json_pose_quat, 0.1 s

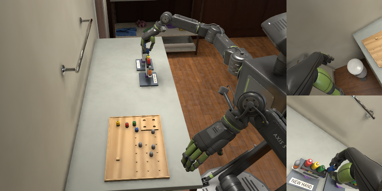R 338 -727 212, 1 0 -100, 95 -32 1, 9, tips 14 35 124, 24 60 126, 6 58 125, -10 43 56, -22 42 51. L 455 222 336, 0 0 -100, -100 0 0, 96, tips 15 12 123, 21 -106 124, 4 -106 125, -13 -107 122, -28 -104 102. Base. Camera 758 646 949, -21 -76 -61, -96 28 -1
{"right": {"position": [0.338, -0.727, 0.212], "rotation": [0.004, 0.811, 0.584, 0.003], "gripper": 0.009, "thumb": [0.014, 0.035, 0.124], "index": [0.024, 0.060, 0.126], "middle": [0.006, 0.058, 0.125], "ring": [-0.010, 0.043, 0.056], "little": [-0.022, 0.042, 0.051]}, "left": {"position": [0.455, 0.222, 0.336], "rotation": [0.000, -0.707, 0.707, 0.001], "gripper": 0.096, "thumb": [0.015, 0.012, 0.123], "index": [0.021, -0.106, 0.124], "middle": [0.004, -0.106, 0.125], "ring": [-0.013, -0.107, 0.122], "little": [-0.028, -0.104, 0.102]}, "base": [0.000, 0.000, 0.000]}

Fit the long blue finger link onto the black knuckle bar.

{"right": {"position": [0.337, -0.728, 0.191], "rotation": [0.004, 0.811, 0.585, 0.004], "gripper": 0.000, "thumb": [0.020, 0.056, 0.116], "index": [0.021, 0.044, 0.119], "middle": [0.006, 0.053, 0.122], "ring": [-0.011, 0.042, 0.056], "little": [-0.021, 0.041, 0.051]}, "left": {"position": [0.456, 0.222, 0.336]}}
